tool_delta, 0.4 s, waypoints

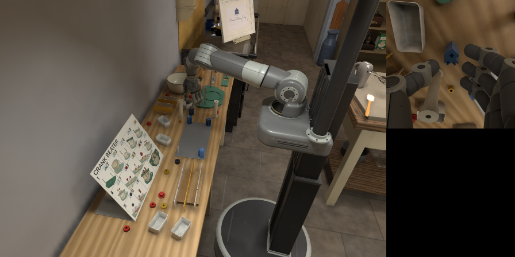R -2 945 1509, 0 100 -1, 74 -1 -67, 36, tips 0 -30 176, 30 29 178, 0 29 179, -30 29 178. Base. Camera 1036, 1 61 79, 100 -1 0

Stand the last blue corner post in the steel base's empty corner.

R499502544500500500500t500500500i500500500m500499500r500500500
